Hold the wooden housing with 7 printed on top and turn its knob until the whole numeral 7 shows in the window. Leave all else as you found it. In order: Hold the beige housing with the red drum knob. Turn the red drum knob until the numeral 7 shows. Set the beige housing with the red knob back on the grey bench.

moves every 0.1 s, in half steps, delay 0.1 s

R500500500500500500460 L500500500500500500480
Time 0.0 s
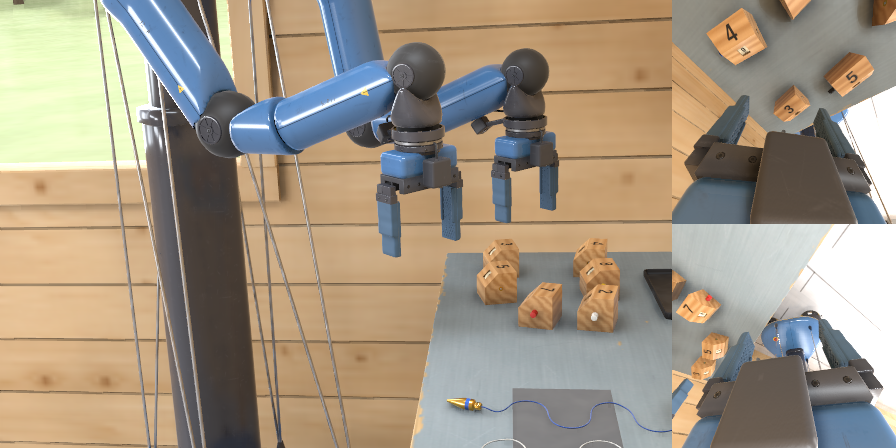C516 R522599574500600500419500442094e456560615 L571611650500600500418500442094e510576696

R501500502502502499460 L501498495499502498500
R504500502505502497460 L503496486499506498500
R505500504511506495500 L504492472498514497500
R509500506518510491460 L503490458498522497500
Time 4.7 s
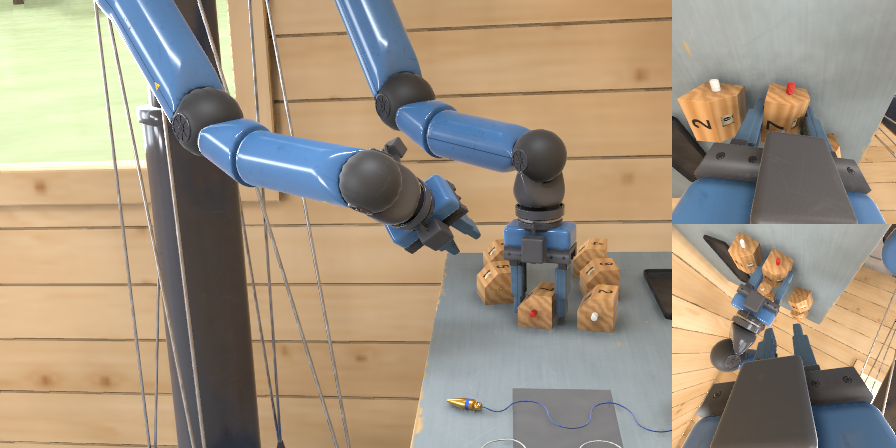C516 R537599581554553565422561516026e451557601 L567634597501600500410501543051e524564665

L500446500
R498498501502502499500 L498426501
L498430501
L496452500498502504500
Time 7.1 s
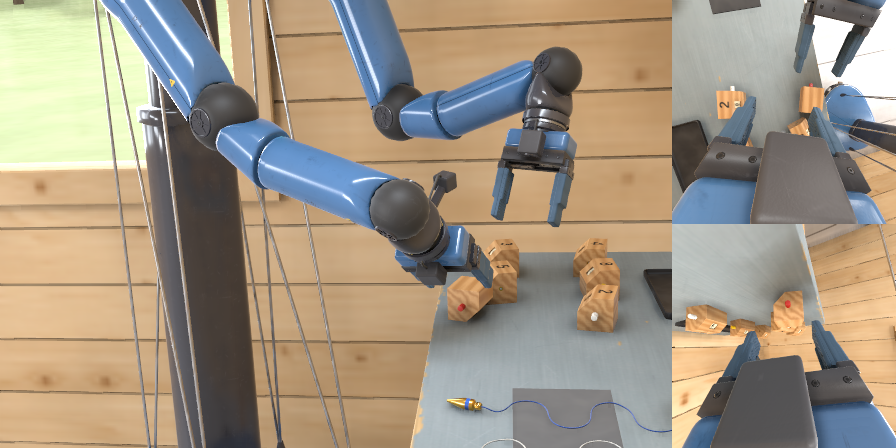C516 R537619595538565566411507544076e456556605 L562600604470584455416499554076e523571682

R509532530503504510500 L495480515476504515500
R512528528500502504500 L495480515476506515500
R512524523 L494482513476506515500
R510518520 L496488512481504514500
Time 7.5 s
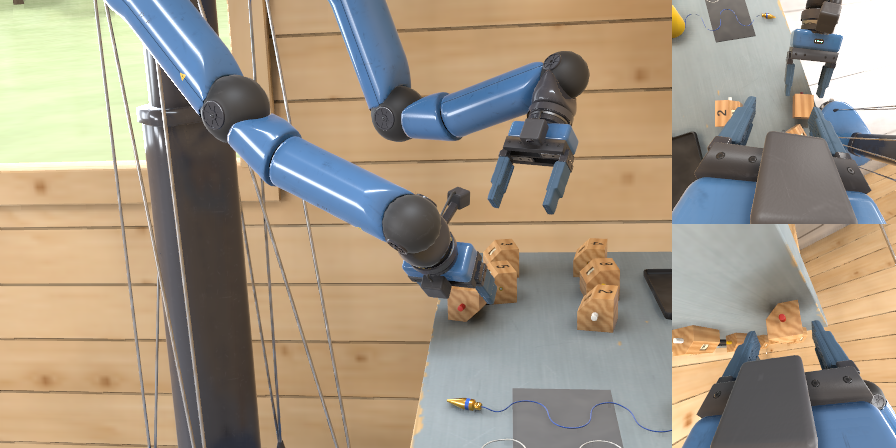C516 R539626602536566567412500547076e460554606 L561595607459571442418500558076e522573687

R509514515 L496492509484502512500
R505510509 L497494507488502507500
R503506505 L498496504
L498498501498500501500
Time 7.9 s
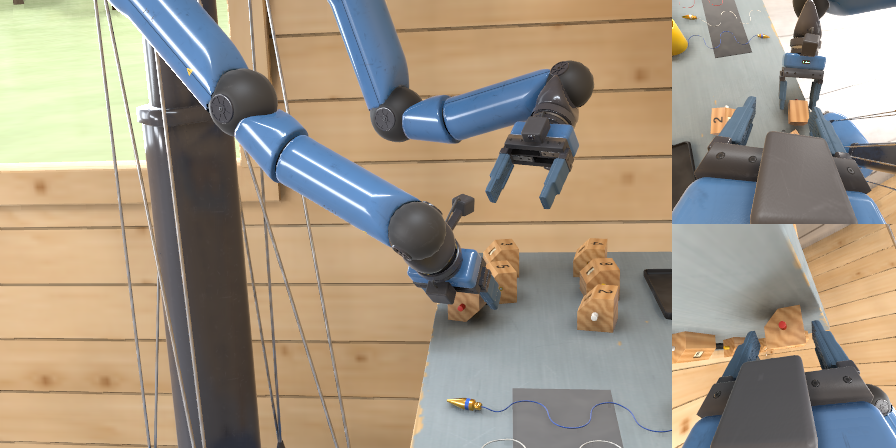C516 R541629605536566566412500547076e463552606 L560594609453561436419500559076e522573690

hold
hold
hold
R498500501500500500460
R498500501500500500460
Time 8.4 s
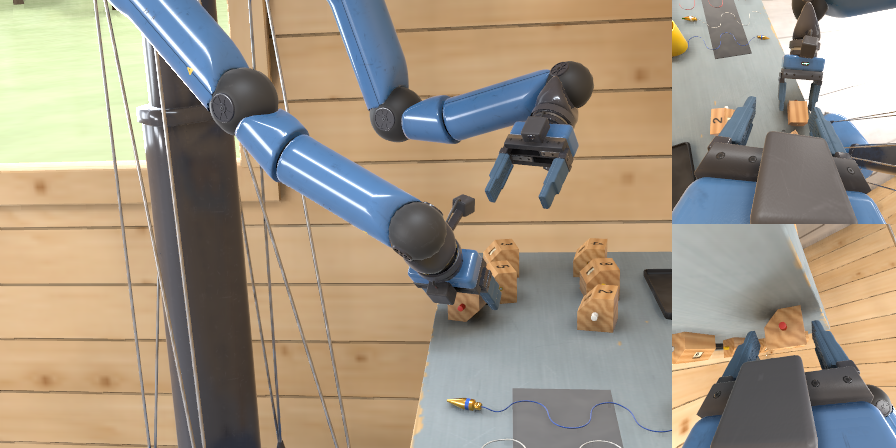C516 R541629605536566566412500547076e463551606 L560594609453560436419500559076e522573690

R500500500500500500460
hold
R500498500
R500498500500500500460
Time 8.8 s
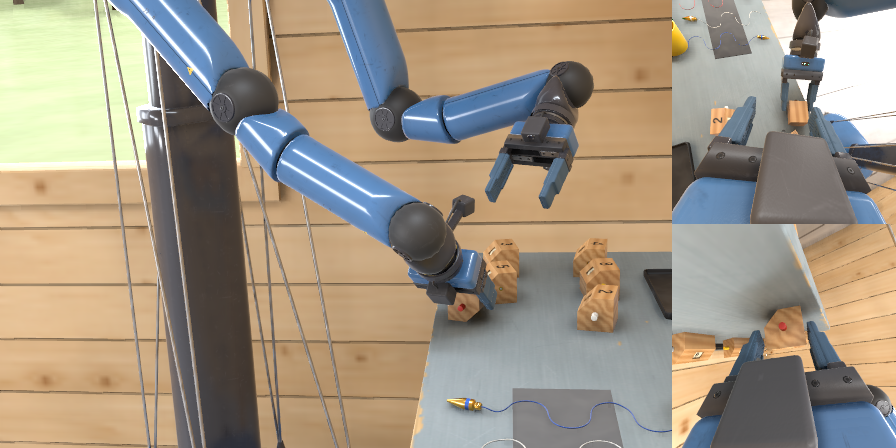C516 R541630605536566566412500547056e463551606 L560594609453560436419500559076e522573690

R500500500500500500460
R500500500500500500490
R500494500500500500490
R500484500500500500490
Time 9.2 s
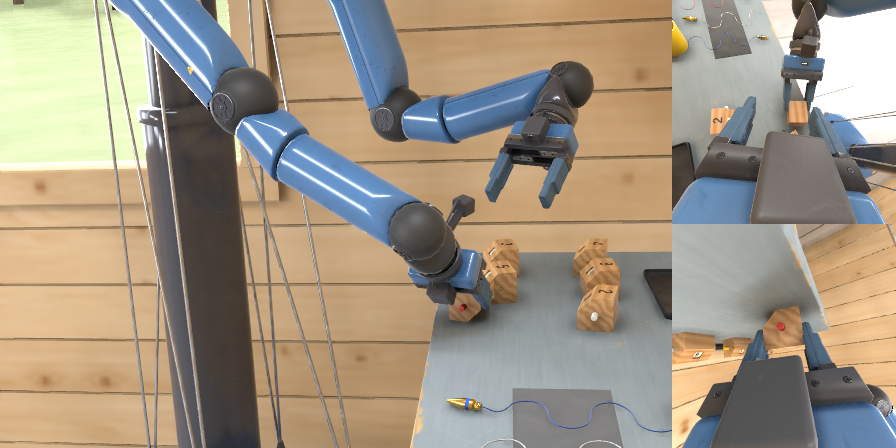C516 R541629605536566566412500547050e463551606 L560594609453560436419500559076e522573690

R500464500
R498442501
R500424500503500498500
R504416495509502495500
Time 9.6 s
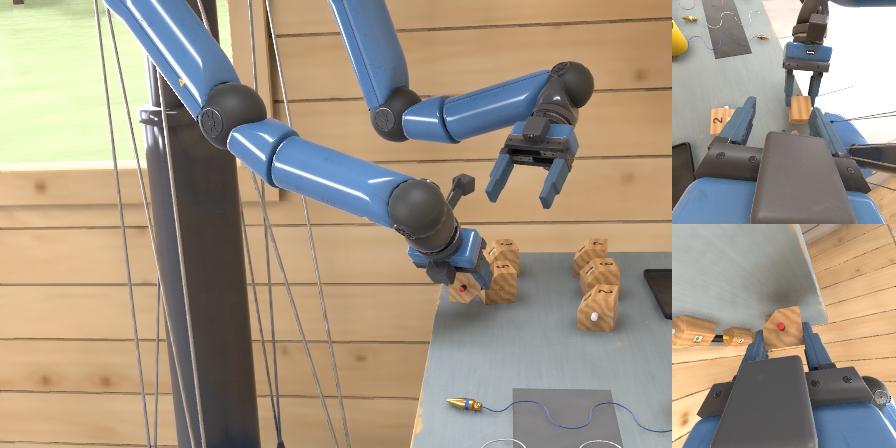C516 R541620605536566566412500547050e458557609 L560594609453560436419500559076e522573690

R512420486515506491500
R521432473525510487500
R527446463532514483500
R525462461531514481500
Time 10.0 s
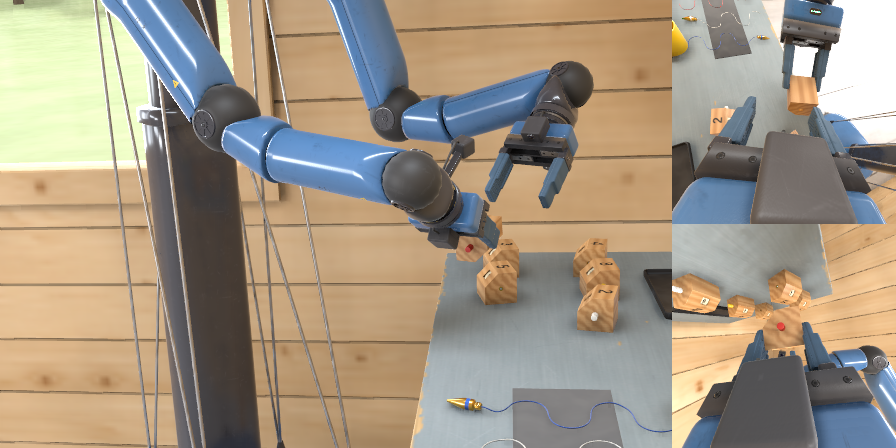C516 R544604600545553572415500552050e456557607 L560594609453560436419500559076e522573690

R521476469525512483500
R515488479517510490500
R508496490504502488500 L499498503
R502498496492494479500
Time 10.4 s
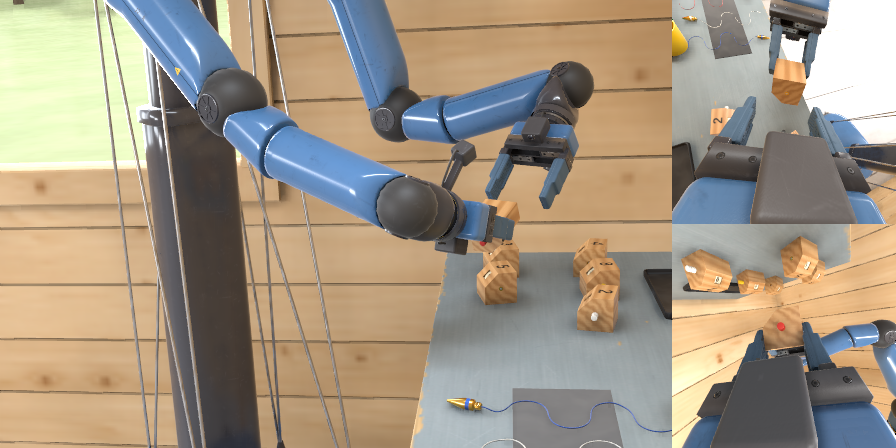C516 R548600595555536575419500559050e460550600 L560594609453560436419500559076e522573690

R500500500474484462500
R500500500455472438500
R498500501444466424500
R498498501442464420500
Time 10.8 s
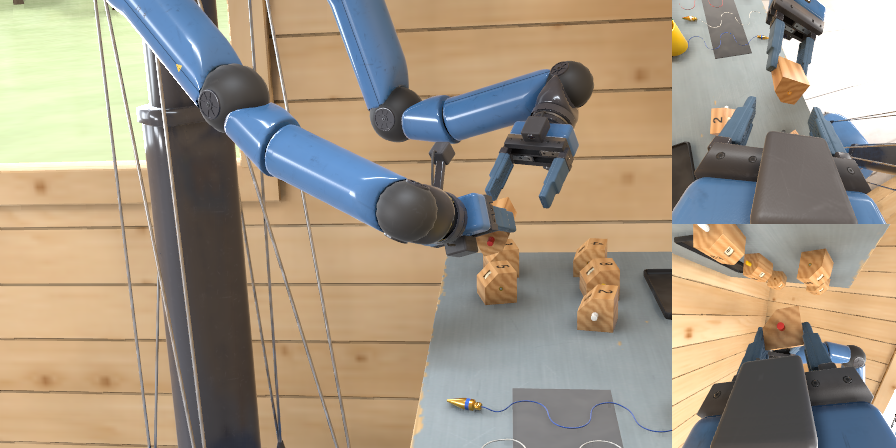C516 R549599594556534576419543540050e460549599 L560594609453560436419500559076e522573690

R498498501441462419500
R500498500440462417500
R500500500441464419500
R500500500441464419500
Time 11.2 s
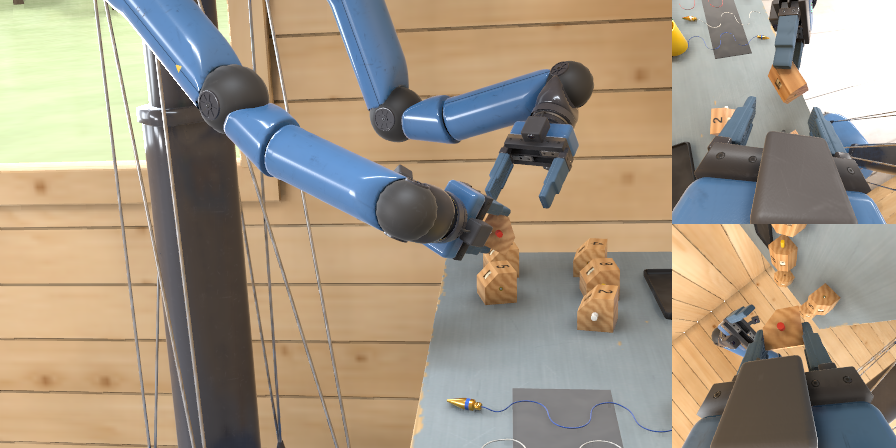C516 R549599594556534575458590490050e460549599 L560594609453560436419500559076e522573690

R500498500441462419500
R500498500441462419500
R500498500443464418500
R498500501442464416500
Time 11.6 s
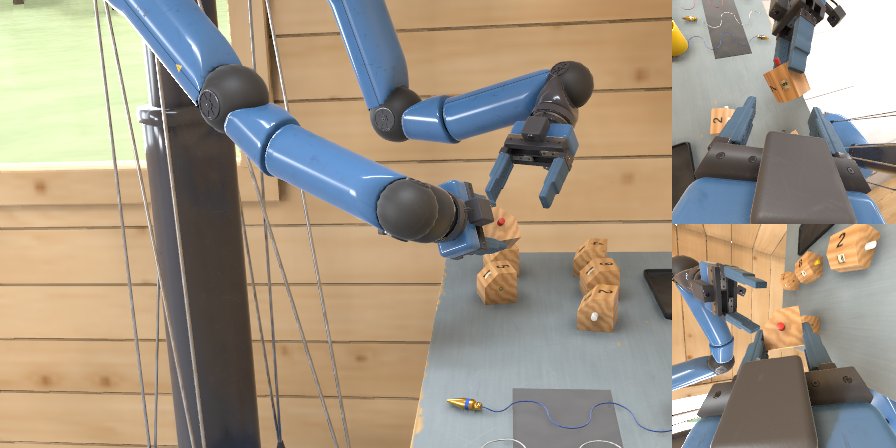C516 R549599594556535575523581446050e460549599 L560594609453560436419500559076e522573690

R498500501440464417500
R500498500441464419500
R500498500450468430500
R500498500466478453500
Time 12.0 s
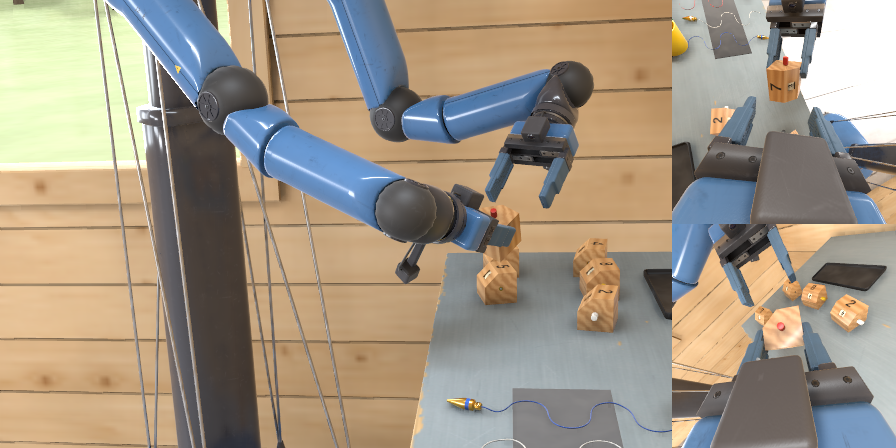C516 R549599594556534575573522436050e460550599 L560594609453560436419500559076e522573690

R500498500480488475500
R500500500492496491500
R498500501
hold
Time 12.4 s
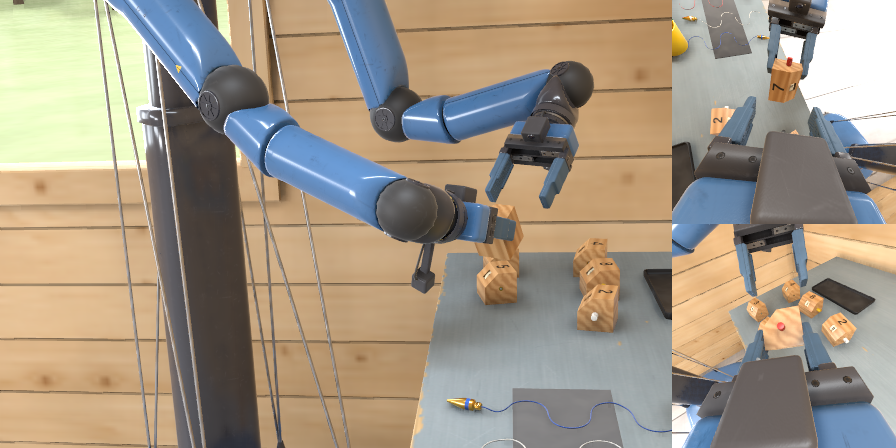C516 R549600594556535575580501440050e460549599 L560594609453560436419500559076e522573690

hold
L496504493500500500492
R500498500499500498500 L490512487
L483524475500502500500
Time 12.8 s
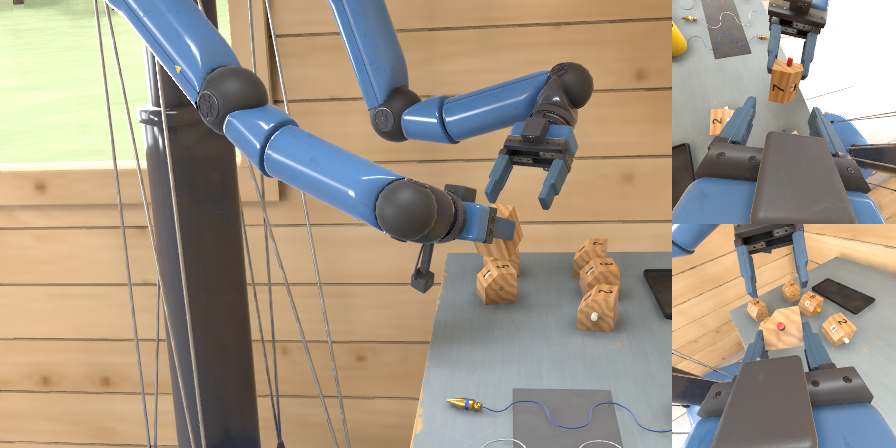C516 R549599594556535575580501440050e460550599 L559594608453560436419500559076e522573690

L475534463
L472536458
L473534463497500499500
L477528470
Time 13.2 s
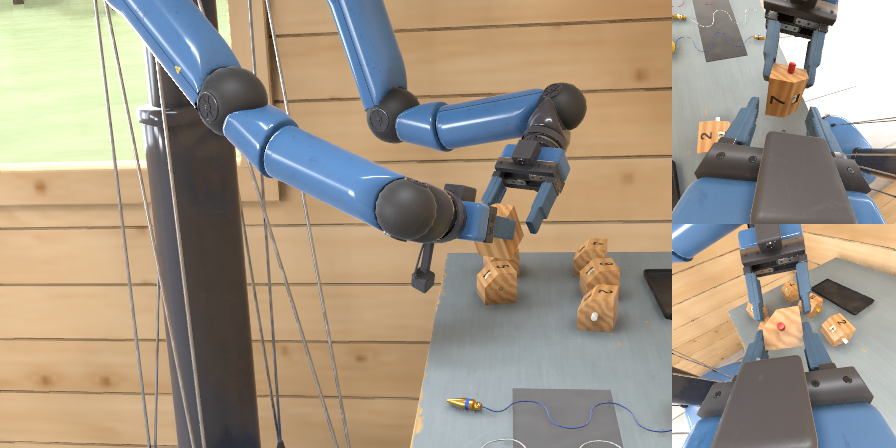C516 R549599594556535575580500440050e460550599 L554602601452560436420500560068e520573688

L483522475
L488514484
L493508492
L496504498
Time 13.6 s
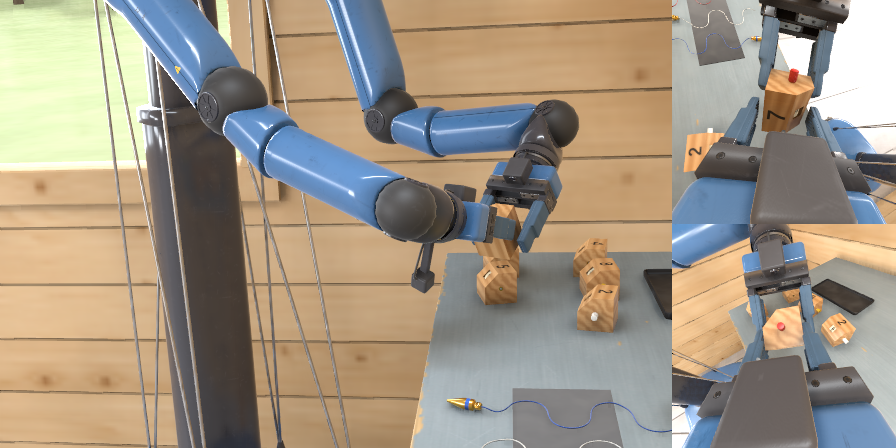C516 R549599594556535575580500440050e460550599 L551606596452560436420500560068e519573687

hold
hold
L500498500500500500460
L500498500500500500460
L500500500500500500460
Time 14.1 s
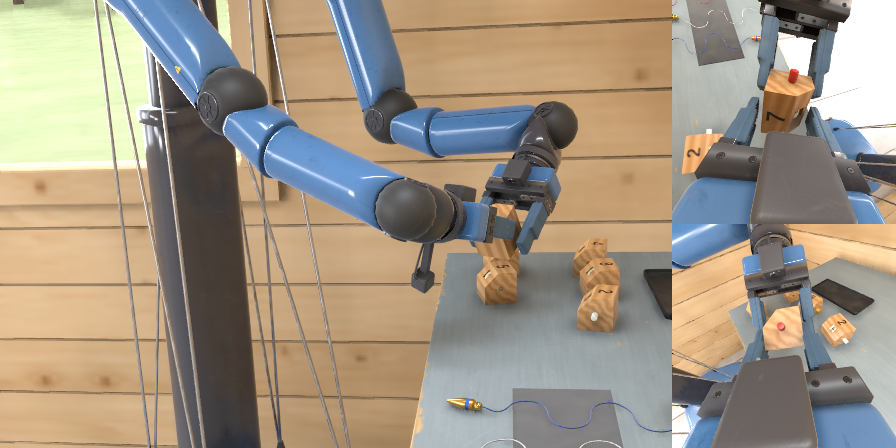C516 R549599594556535575580500440050e460550599 L550606596452560436420500560068e519573687

L500500500500500500460
L498498501500500500490
L500498500500500500490
L500500500500500500490
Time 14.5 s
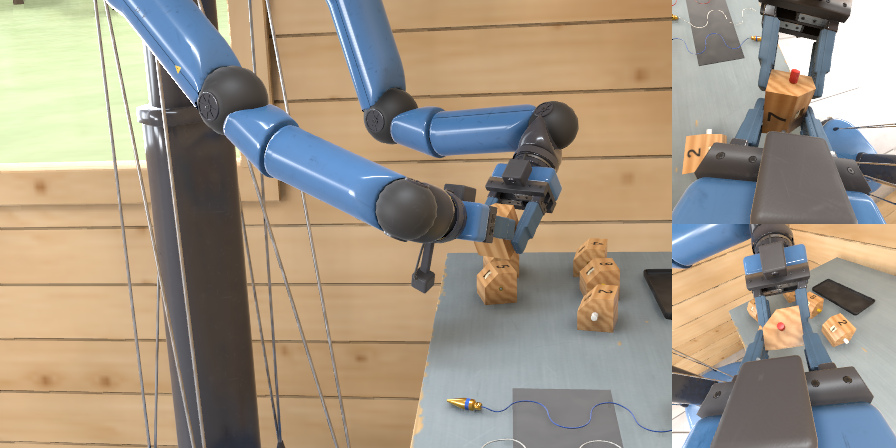C516 R548599594556535575580500441050e460550599 L550606596452560436420500560051e519573687

hold
hold
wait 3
R500500500502500499518
hold
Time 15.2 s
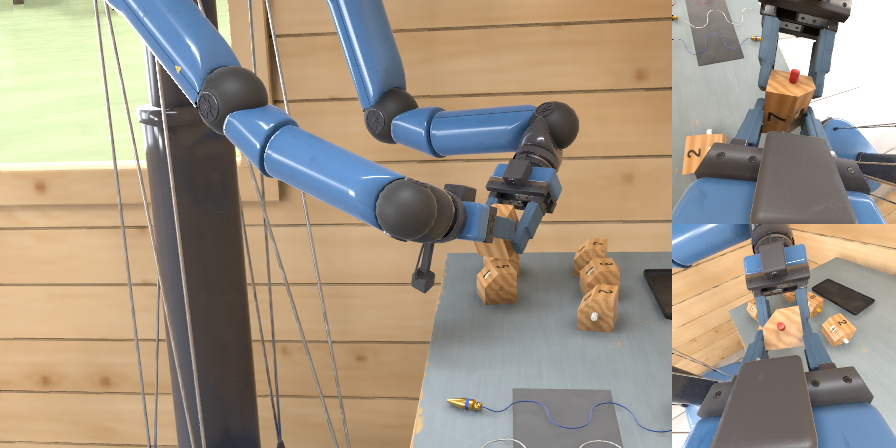C516 R549599594556535575580500441050e460550599 L550607596452560436420500560051e519573687

hold
hold
L498498501
hold
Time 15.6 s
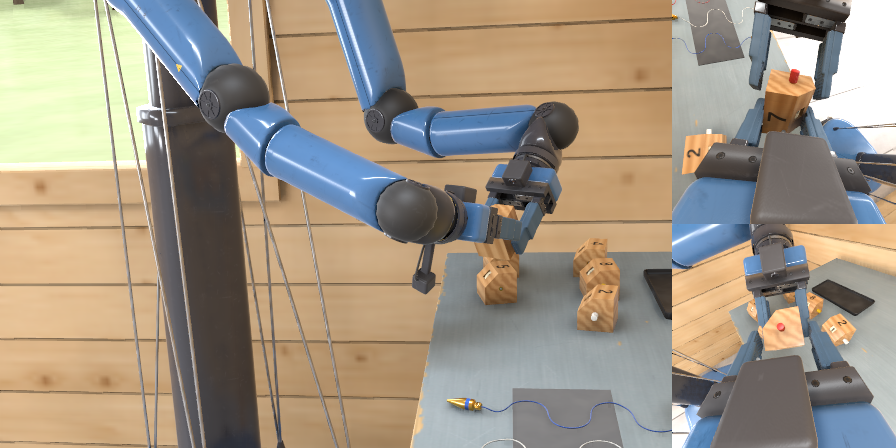C516 R549599594556534576580500441068e460549599 L550607596452560436420500560051e519573687

R496498498
R492494491
R485490479 L500498500502500499500
R475484466 L500498500505500497500
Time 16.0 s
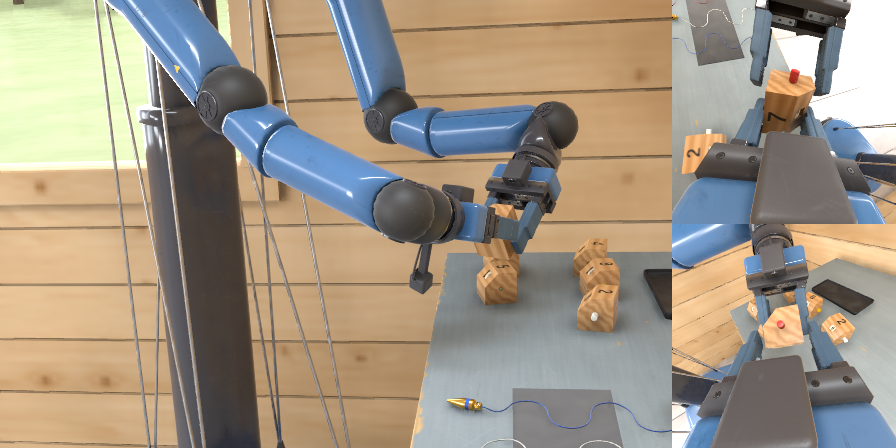C516 R547599592556534576580500440068e460549598 L550607596452560436420500560051e519573687

R473482463 L501498502509500492500
R478486471 L502498503514500489500
R488490484504502507500 L503498505519500486500
R496496493510508517500 L503496505523500484500
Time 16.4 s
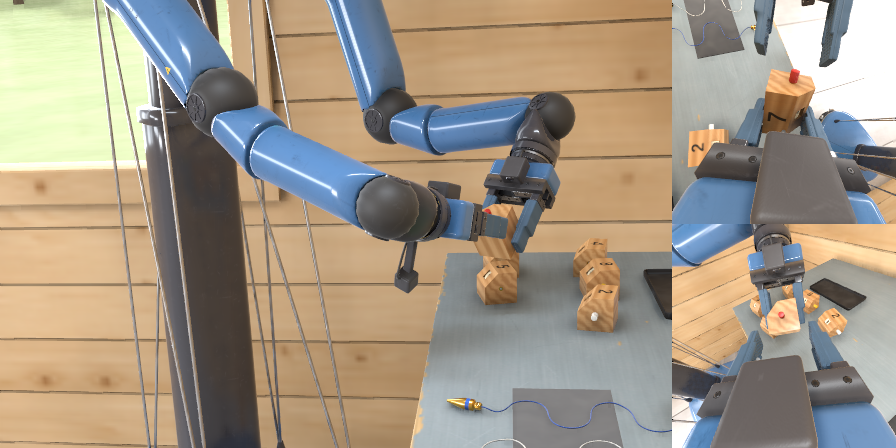C516 R542596585556534575580501440068e457550596 L551606596456568442420500560051e519573686

R500498500524516535460 L503496505526500482500
R499498503540526555460 L501496506526500482500
R498498501552532569460 L501496506526500482500
R498500501554534573500 L503496505526500482500
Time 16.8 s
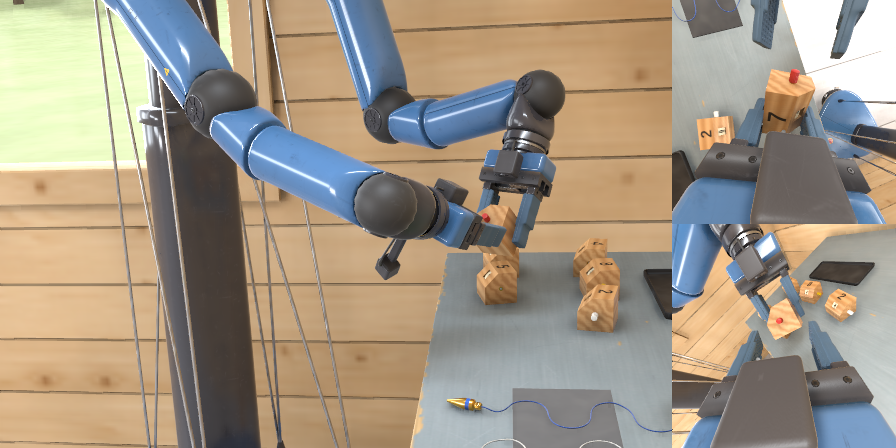C516 R542595585556535575564539434068e456550596 L551606597467584456420500560051e519572683

R500500500554534573461 L503494505526498482500
R500500500555532574500 L501496506526498482500
R500498500555532574500 L502496503525500483500
R500500500553534575500 L502496503521500488500
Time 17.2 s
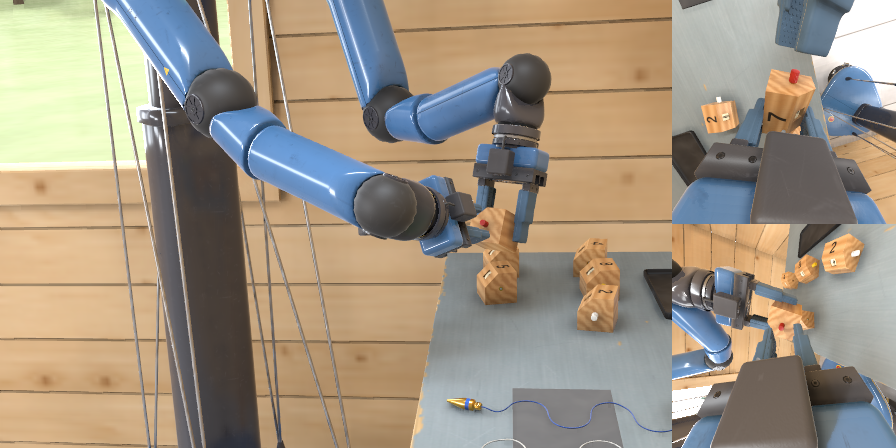C516 R542595585556534575511587452028e456550596 L552605598481595474419500559051e519571678

R500500500546530564500 L500496504514500492500
R499498503530520542500 L499496503509500495500
R498498501516510523500 L501498502505500497500
R498500501508504509500
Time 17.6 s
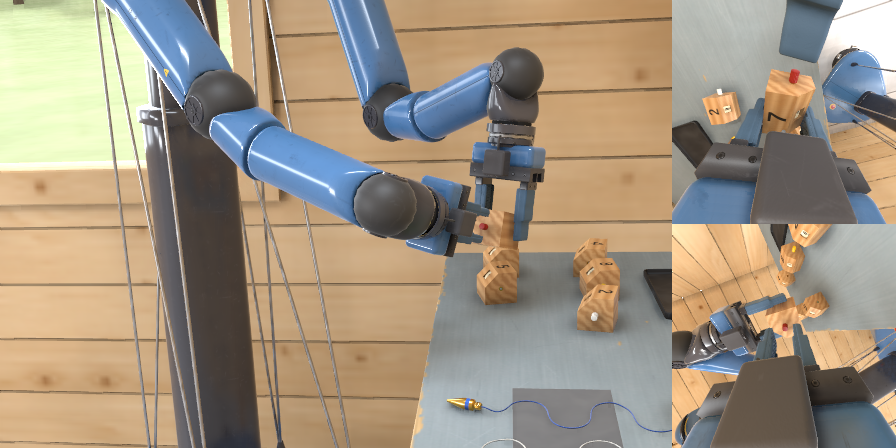C516 R542595585556535575470593480026e456550596 L552605599486598483419499559051e519570674

hold
hold
hold
R505502509499498498494
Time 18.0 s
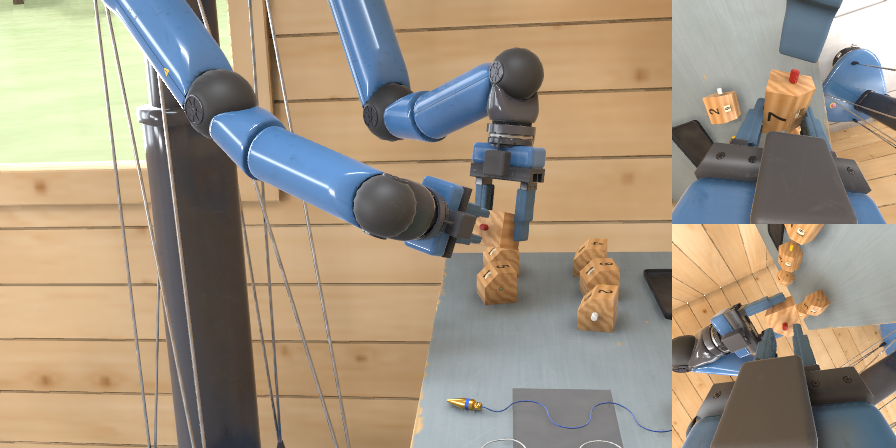C516 R542595585556534575465592484026e456550596 L552605599487598484419499559051e519569673

R509506515 L498498501
R512508521
R512508521499498498500
R509506515
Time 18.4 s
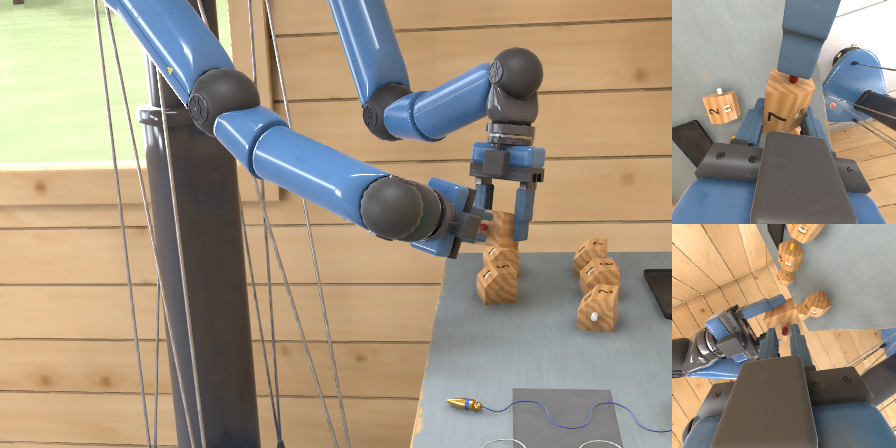C516 R544597588556534575466593483020e457550597 L552605599487598484419499559051e519569674

R507504508
hold
hold
hold
R498498501500500500480
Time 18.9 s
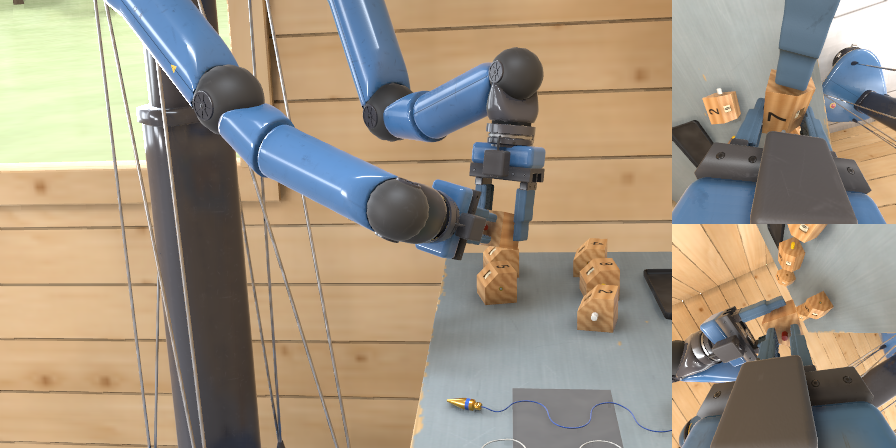C516 R545598590556534576467593482020e459549597 L552605599487598484419499559051e519569674

hold
hold
R500500500
hold
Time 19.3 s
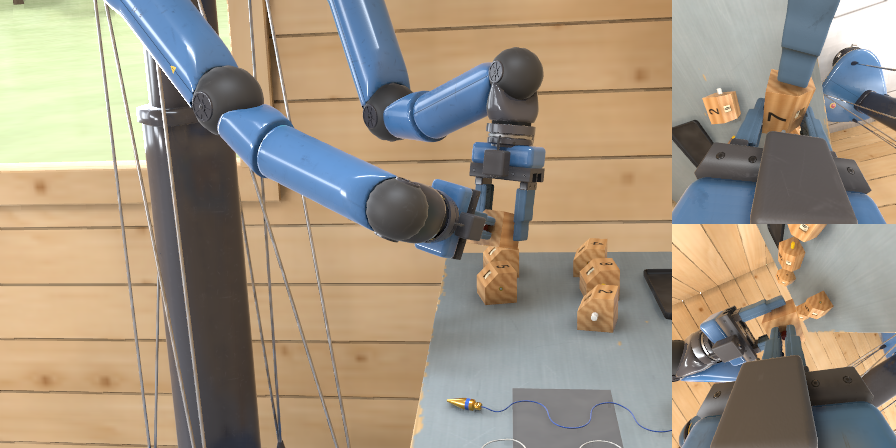C516 R545598590555534576467593482009e458549597 L552605599487598484419499559051e519569674

hold
R501498502495498496500
R501498502488494484500
R501500502474484464500
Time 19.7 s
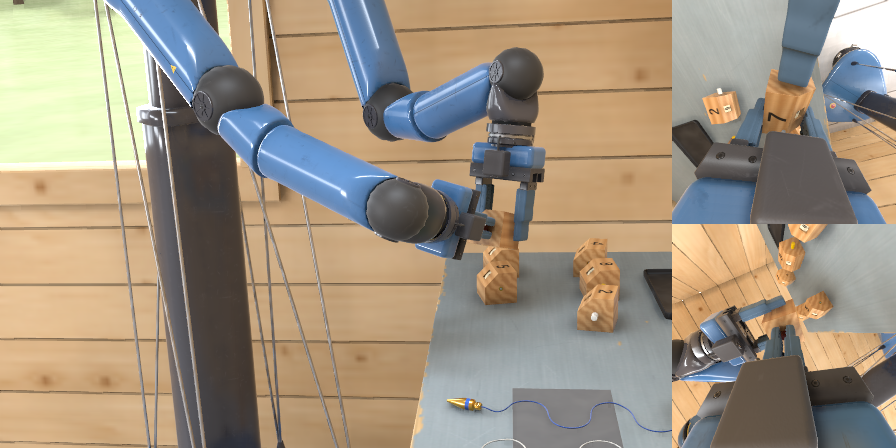C516 R545598590555534576468593481008e459549597 L552605599487598483419499559051e519569674

R500500500460474442500
R500500500450468430500
R500500500447468425500
R500500500446468423500
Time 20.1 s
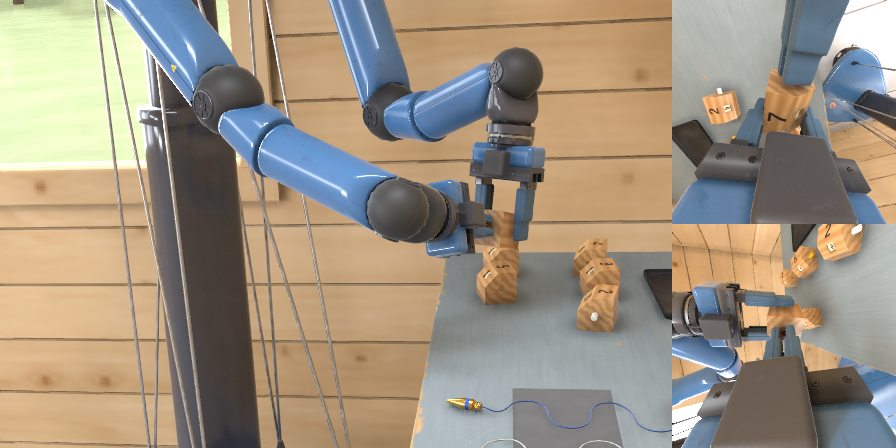C516 R545598590555534576510588453008e459549597 L552605599487598484419499559051e519569674

R500498500445466421500
R501498502443466422500
R501500502446468423500
R501500502447468425500
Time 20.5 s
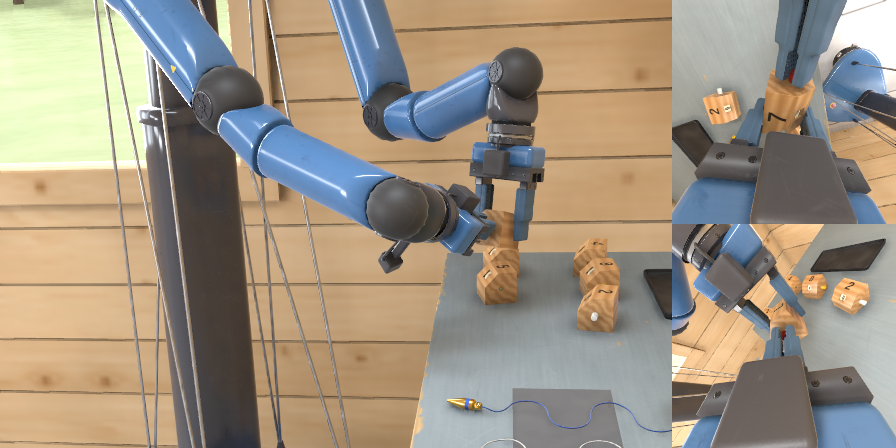C516 R545598590555535576565539435008e458550597 L552605599487598484419499559051e519569673

R502500499446466423500
R502500499446466423500
R500500500446468423500
R500498500453474435500
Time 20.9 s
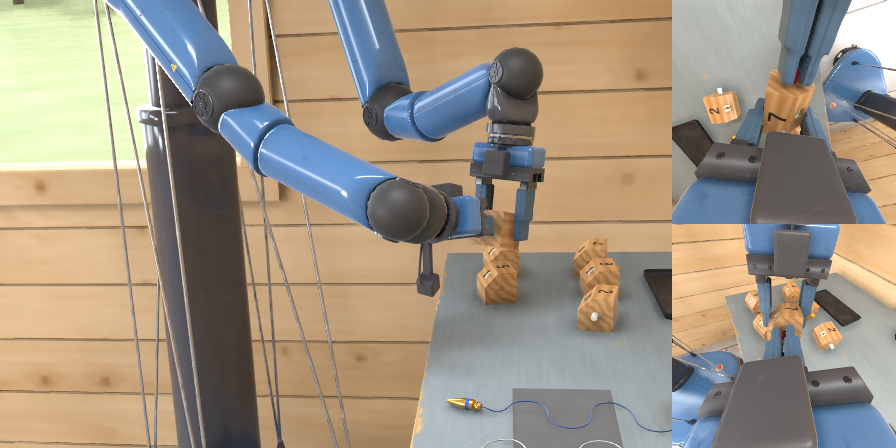C516 R545598590555534576583470453008e459549597 L552605599487598484419499559051e519569673

R500498500467482454500
R501500502482490474500 L498498501500500500500
hold
R502500499499500498500
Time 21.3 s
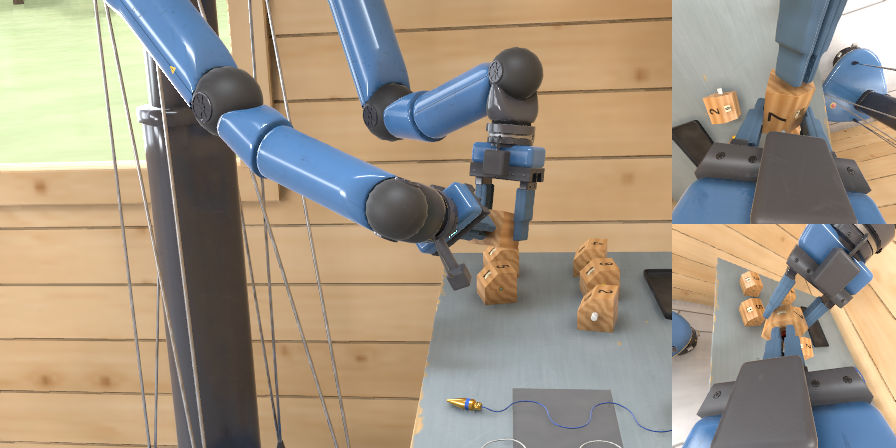C516 R545598590556534576572434477008e458550597 L552605599487598484420499559051e519569673

hold
hold
R501500502500502500522
hold
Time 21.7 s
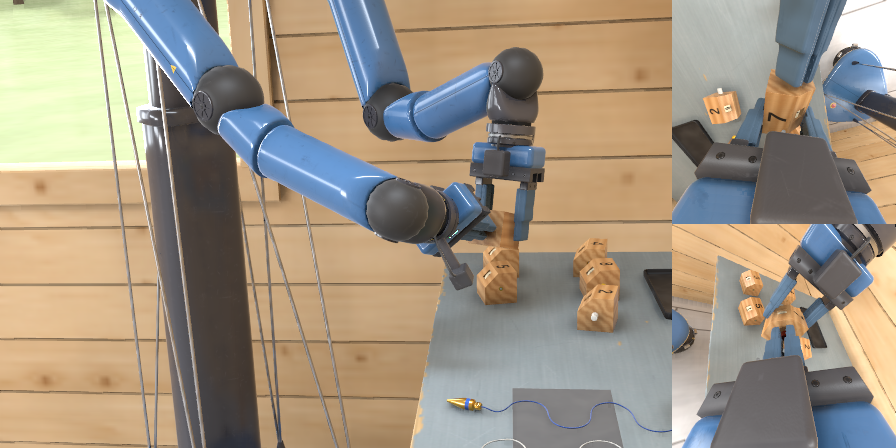C516 R545598590555534576570432479008e459549597 L552605599487598484419499559051e519569673

hold
hold
hold
hold
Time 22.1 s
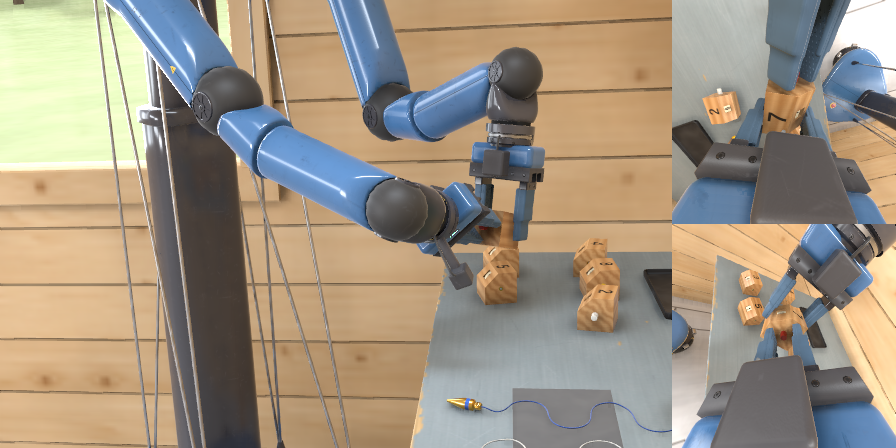C516 R545598590556534576570432479030e458550597 L552605599487598484420499559051e519569673

R497496495
R491494489
R484490477
R473484463
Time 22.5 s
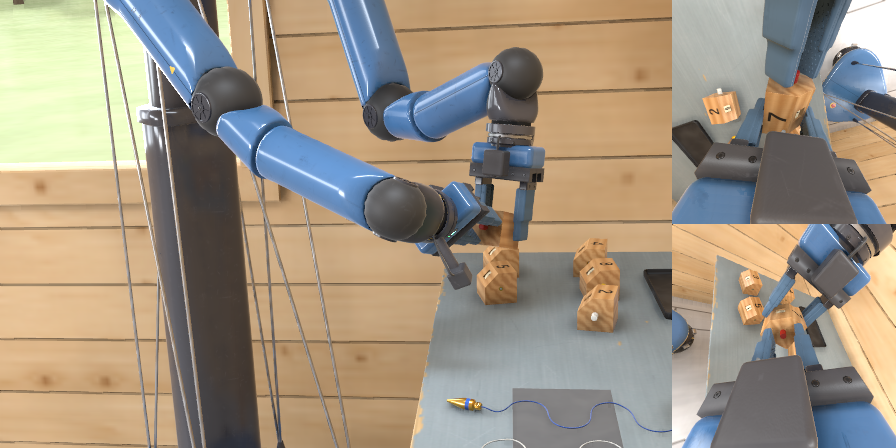C516 R545597589556534576570432479030e458550597 L552605599487598484420499559051e519569673

R466476453 L503498501502498499500
R463474450 L507500500505498497500
R467474454 L518500503510494494500
R474476464 L531498505516490492500
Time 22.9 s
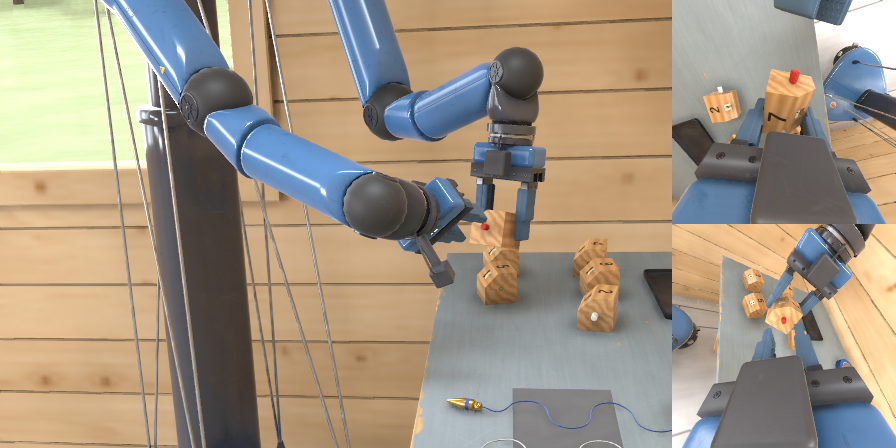C516 R539594581556534575570432478030e454549593 L553605599488598485419499559051e519569673

R481480476 L541504506522488489500
R488486484 L546516507527486486500
R495488491 L545534508527484486500
R498492497 L537554508522486489500
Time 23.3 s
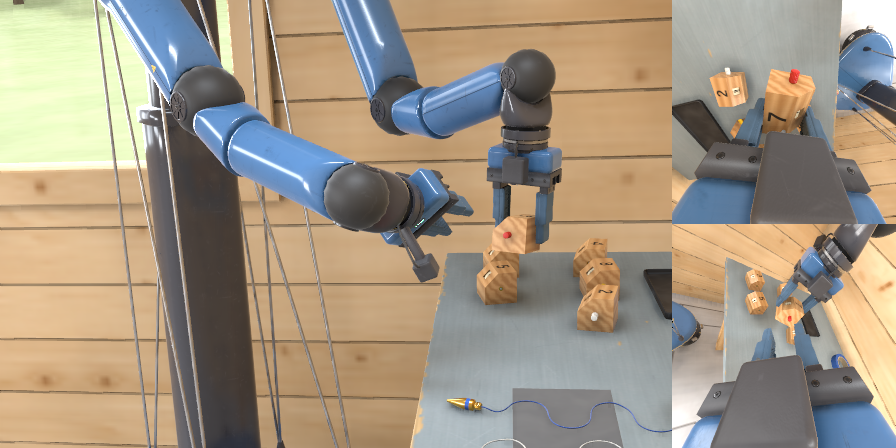C516 R533589573556534575570432478030e452548590 L561607600497600501414497551051e523565666

L527568507515492491500
L518570503509494495500
L508564502505496497500
L503554501
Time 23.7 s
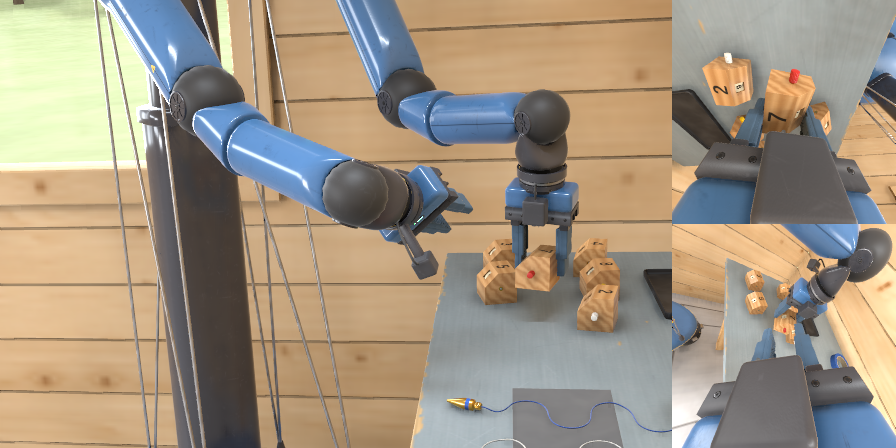C516 R533588573556534575570432479030e452548590 L568621601502599514410496543051e525562662

L500544500
L500536500
L498526501
L498514501
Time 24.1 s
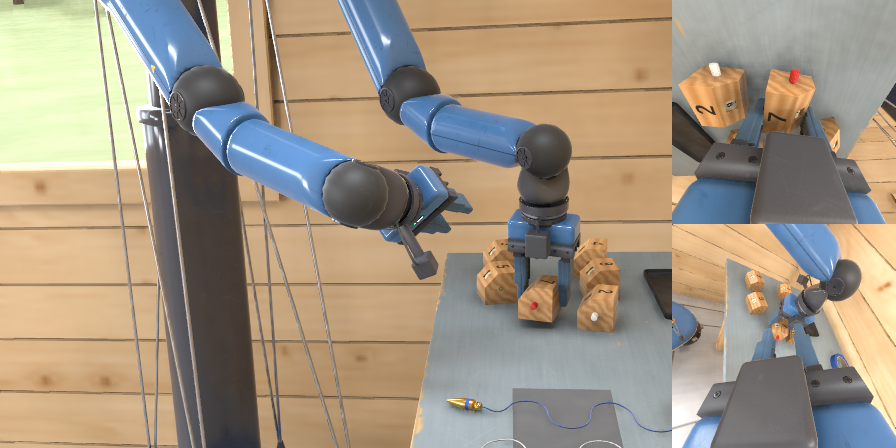C516 R533588573556534576570432478030e452548590 L568631601503599515410496543051e526561660

L500506500
L500502500
hold
hold
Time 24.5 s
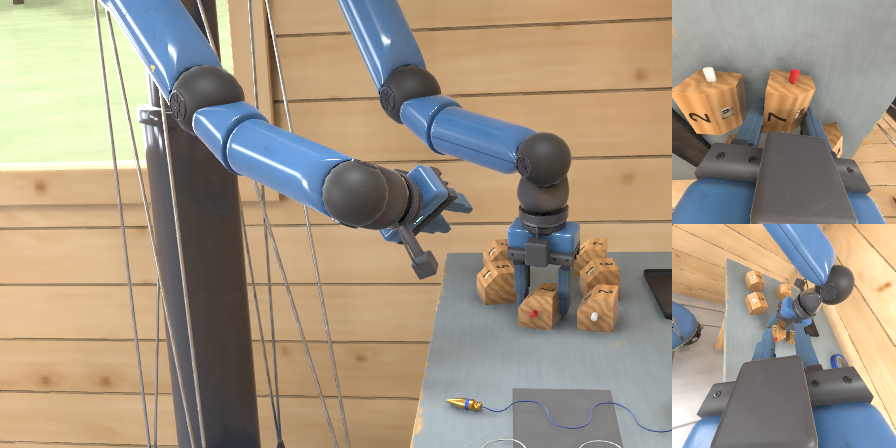C516 R533588573556534576570432479030e452548590 L568633601503599514410497543051e526561660

L501500502500500500517
hold
hold
L498500501
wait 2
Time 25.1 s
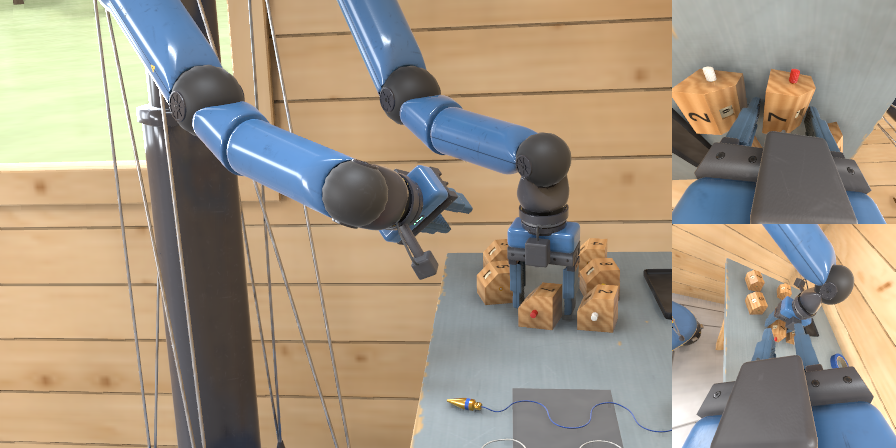C516 R533588573556534576570432479030e452548590 L568633601503599514410497543068e526561660

R498498501500500500540 L500496500
R498498501500500500540 L500486500
R500500500500500500540 L500470500
R500500500500500500540 L500452500
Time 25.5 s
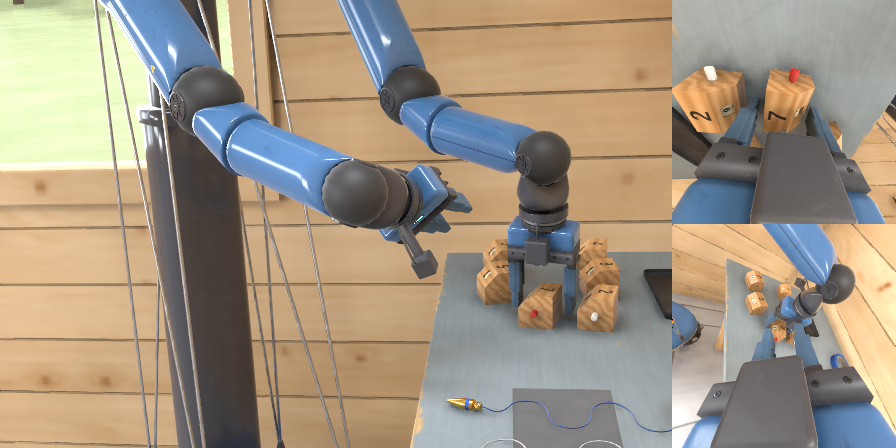C516 R533587573556534576570432479030e452548590 L568632601503599514410497543068e526561660

R500500500500500500540 L500436500
R498500501500500500540 L500424500
R500498500500500500536 L500424500500500500526
R500498500 L500430500
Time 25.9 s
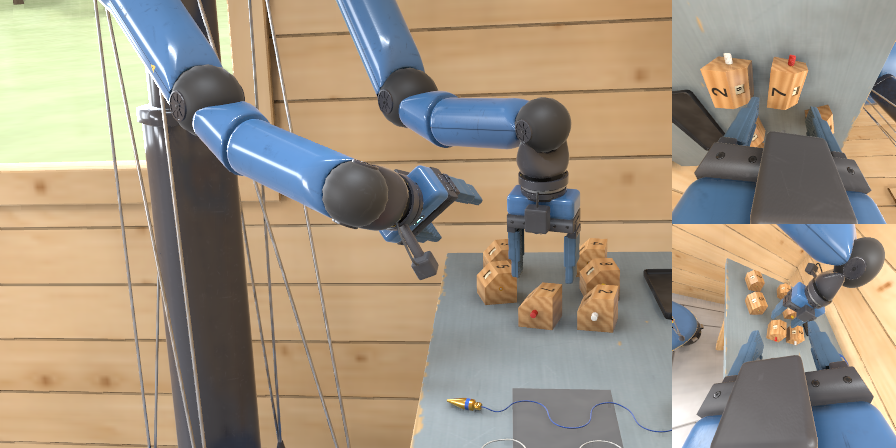C516 R533588573556534576570432478070e452548590 L568619601503599514410497543068e525562661

L500446500
L500464500
L501480502
hold
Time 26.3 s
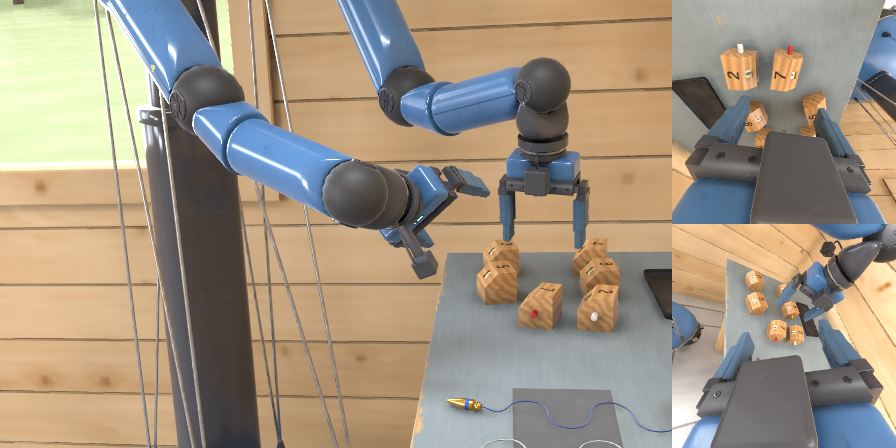C516 R533588573556534576570432478094e452548589 L568607601503599514410497543094e526561661

hold
L498500501
hold
hold
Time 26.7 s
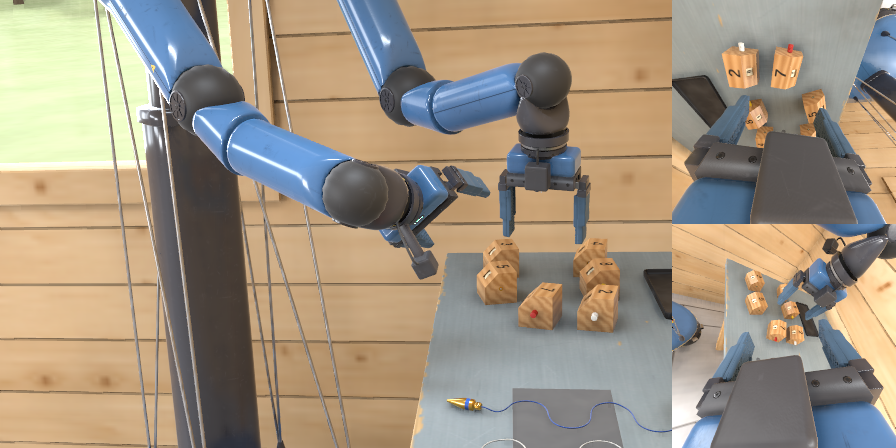C516 R533588573556534576570432478094e452548589 L569606601503599514410497543094e526561661

hold
hold
hold
hold
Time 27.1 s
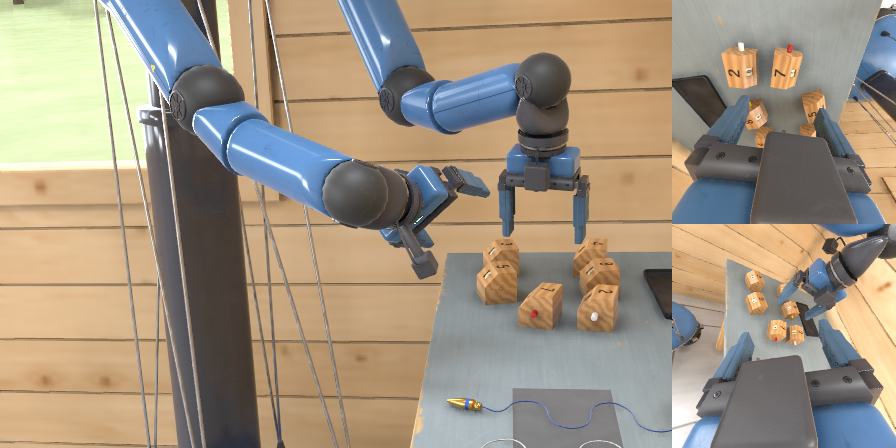C516 R533588573556534576570432478094e452548589 L568606601503599514410497543094e526561661

hold
hold
hold
hold
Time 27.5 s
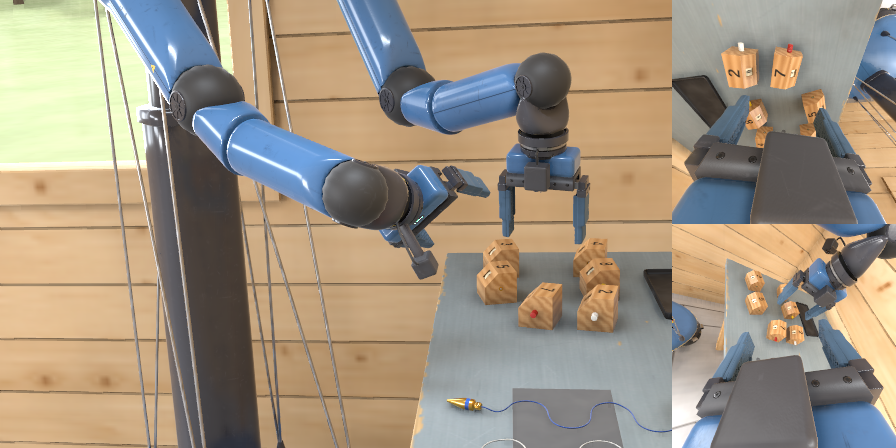C516 R533588573556534576570432478094e452548589 L568606601503599514410497543094e526561661

hold
hold
hold
